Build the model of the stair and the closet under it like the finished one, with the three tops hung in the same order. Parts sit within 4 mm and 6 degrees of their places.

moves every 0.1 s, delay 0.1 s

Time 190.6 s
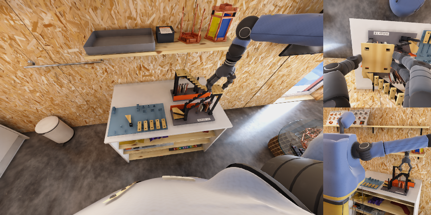C552 R593633398497600500401497489077t500449676i515549678m485549678e666524320 E491552

R499504498
R499504498
hold
hold
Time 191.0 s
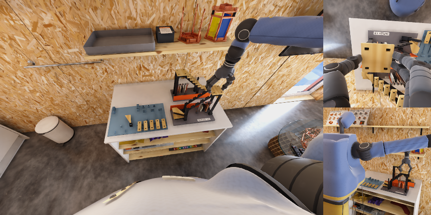C552 R593636398497600500401497489077t500449676i515549678m485549678e666525320 E491552

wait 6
Rt500517498i500487499m500487499
Rt500504500i500497500m500497500
Rt500499500i500501500m500501500
Rt500498500i500502500m500502500
Rt500497500i500503500m500503500
Rt500495500i500505500m500505500
Rt500495500i500505500m500505500
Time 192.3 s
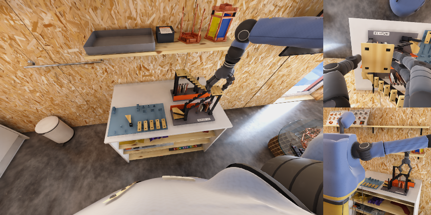C552 R593636398497600500401497489084t500446677i515552678m485552678e666525320 E491552

Rt500497500
hold
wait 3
R498488499t500498500i500503500m500503500
R497477498500499500500
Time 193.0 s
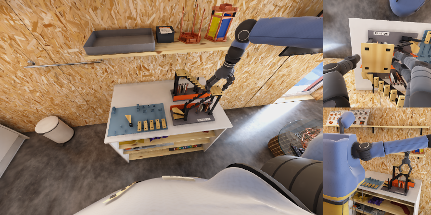C552 R593636398497600500401497489092t500442677i515556678m485556678e666525320 E491552

R491474496500498500500t500498500
R484476493500496500500e495489503
R474481492500493500500e488478508
R466489489500489499500e484478513
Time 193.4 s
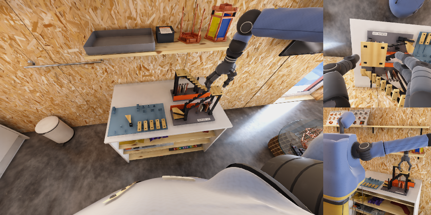C552 R589626397497600501401497486096t500440677i515559678m485559678e665521320 E491552

R458498485500484499500e482486518
R453507483500479500500e479493523
R452514483500476500500e477497526
R453518484500475500500e474500528
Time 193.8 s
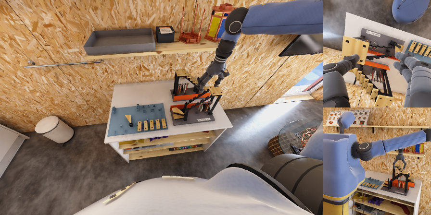C552 R572626391498600500407498463096t500440677i515559678m485559678e657513329 E491552

R456521485500477501500e475503526
R460522486500478501500e478510525
R461524486500478501500e477516526
R460528486500477501500
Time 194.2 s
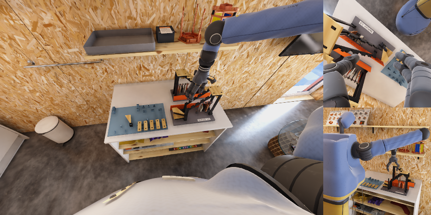C552 R553635385499600500427499432096t500440677i515559678m485559678e645513341 E491552

R460531485500476501500
R460533486500475501500
R462535487501475500500e465516528
R463536487501476501500e464518526
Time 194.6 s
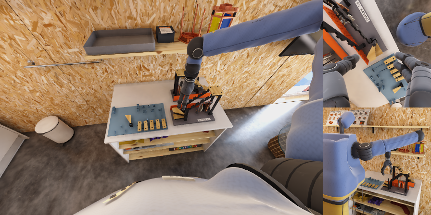C552 R535649380499600499457499410096t500440677i515559678m485559678e630519355 E491552

R465536488500476501500e468520523
R468539488500475501500e466524522
R470541489501476501500e467527520
R471542489501478501500e468529518
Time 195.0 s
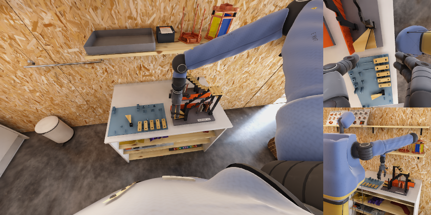C552 R520667375500600499494499400096t500440677i515559678m485559678e612527367 E491552

R474543490501482501500e472531515
R478541493501487501500e475531512
R485535494500492501500e486534507
R492526496e499530502
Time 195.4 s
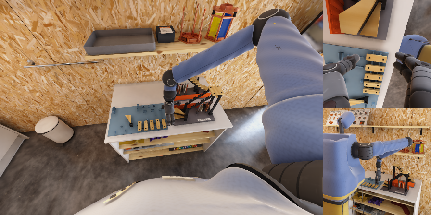C552 R509686371500600500522500403096t500440677i515559678m485559678e598540375 E491552

R496516497501499501500e500521501
R498508499
R499504498
hold
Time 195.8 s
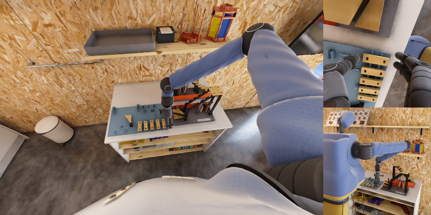C552 R506696370499600500526500403096t500440677i515559678m485559678e596549376 E491552

hold
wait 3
R500499500
hold
hold
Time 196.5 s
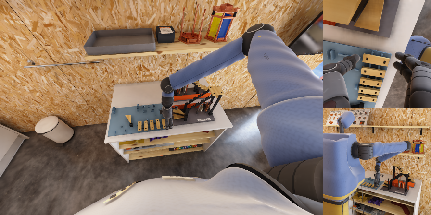C552 R507696371499600500526500403096t500440677i515559678m485559678e596549376 E491552

hold
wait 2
R498504499
R498510499499501499500
R498511500
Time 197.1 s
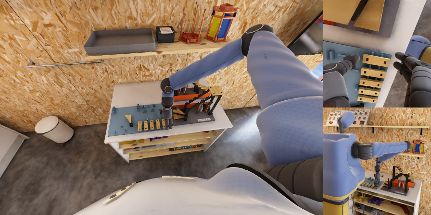C552 R506698371499600500525500403096t500440677i515559678m485559678e596550376 E491552

R499508500
R499505499
R499503498
hold
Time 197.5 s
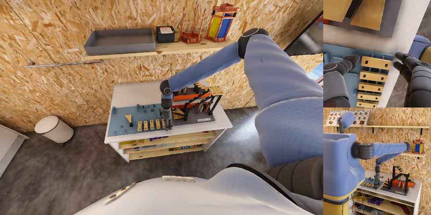C552 R506701371500600499525499403096t500440677i515559678m485559678e594553376 E491552

hold
R500499500
hold
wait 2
Rt500508500m500484500
